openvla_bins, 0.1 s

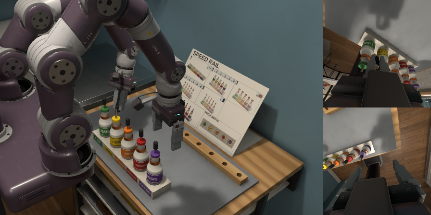R 14 81 1038, -3 81 58, 53 51 -68, 90. L -164 -6 1375, -18 94 29, 90 28 -34, 14. Base. Camera 1806, 4 -82 -57

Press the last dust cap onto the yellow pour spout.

132 133 120 127 136 135 255 129 122 111 128 123 125 0 128 128 128
